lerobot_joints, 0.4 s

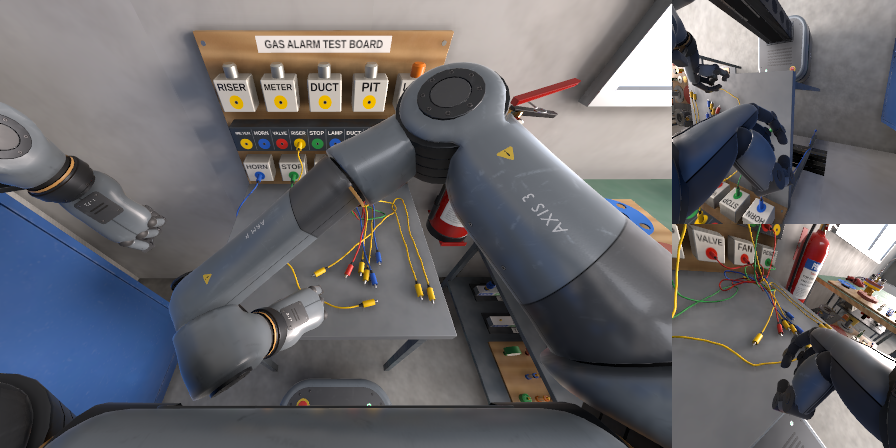R joints 110 8 -94 110 -94 99 7, 290 75 815, 23 14 -96, 50 -87 -1, 8, tips 18 29 107, 25 63 108, 6 44 74, -13 40 66. L joints 76 127 -77 125 -65 68 55, 407 372 954, 62 30 -72, 44 63 64, 6, tips 17 -30 107, 25 -63 109, 6 -44 75, -13 -40 67. Torso joints 530. Base. Head 0 50. Camera 127 0 1280, 65 0 -76, 0 -100 0
{"right_j1.pos": 110.2, "right_j2.pos": 7.7, "right_j3.pos": -93.6, "right_j4.pos": 109.5, "right_j5.pos": -94.4, "right_j6.pos": 99.0, "right_j7.pos": 7.1, "right_grip.pos": 8, "right_thumb_x.pos": 17.5, "right_thumb_y.pos": 29.4, "right_thumb_z.pos": 107.1, "right_index_x.pos": 25.5, "right_index_y.pos": 63.4, "right_index_z.pos": 107.9, "right_middle_x.pos": 5.6, "right_middle_y.pos": 44.3, "right_middle_z.pos": 74.5, "right_ring_x.pos": -13.1, "right_ring_y.pos": 40.5, "right_ring_z.pos": 66.1, "left_j1.pos": 75.6, "left_j2.pos": 127.3, "left_j3.pos": -76.7, "left_j4.pos": 125.0, "left_j5.pos": -64.7, "left_j6.pos": 67.7, "left_j7.pos": 55.3, "left_grip.pos": 7, "left_thumb_x.pos": 16.9, "left_thumb_y.pos": -30.5, "left_thumb_z.pos": 107.2, "left_index_x.pos": 25.4, "left_index_y.pos": -62.7, "left_index_z.pos": 108.6, "left_middle_x.pos": 5.6, "left_middle_y.pos": -43.8, "left_middle_z.pos": 75.1, "left_ring_x.pos": -13.1, "left_ring_y.pos": -40.3, "left_ring_z.pos": 66.8, "t1.pos": 529.7, "forward.pos": 0.0, "left.pos": 0.0, "turn_left.pos": 0.0, "pan.pos": -0.1, "tilt.pos": 49.8}

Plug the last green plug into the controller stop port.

{"right_j1.pos": 110.5, "right_j2.pos": 11.5, "right_j3.pos": -91.6, "right_j4.pos": 110.6, "right_j5.pos": -94.3, "right_j6.pos": 97.7, "right_j7.pos": 1.3, "right_grip.pos": 5, "right_thumb_x.pos": 17.7, "right_thumb_y.pos": 32.7, "right_thumb_z.pos": 106.1, "right_index_x.pos": 25.3, "right_index_y.pos": 58.9, "right_index_z.pos": 107.1, "right_middle_x.pos": 5.6, "right_middle_y.pos": 43.3, "right_middle_z.pos": 74.5, "right_ring_x.pos": -13.1, "right_ring_y.pos": 40.2, "right_ring_z.pos": 65.4, "left_j1.pos": 75.6, "left_j2.pos": 127.2, "left_j3.pos": -76.6, "left_j4.pos": 124.9, "left_j5.pos": -64.8, "left_j6.pos": 67.8, "left_j7.pos": 55.4, "left_grip.pos": 7, "left_thumb_x.pos": 16.8, "left_thumb_y.pos": -30.6, "left_thumb_z.pos": 107.2, "left_index_x.pos": 25.3, "left_index_y.pos": -62.8, "left_index_z.pos": 108.5, "left_middle_x.pos": 5.6, "left_middle_y.pos": -43.9, "left_middle_z.pos": 75.6, "left_ring_x.pos": -13.1, "left_ring_y.pos": -40.3, "left_ring_z.pos": 66.9, "t1.pos": 529.9, "forward.pos": 0.0, "left.pos": 0.0, "turn_left.pos": 0.0, "pan.pos": -0.1, "tilt.pos": 49.8}
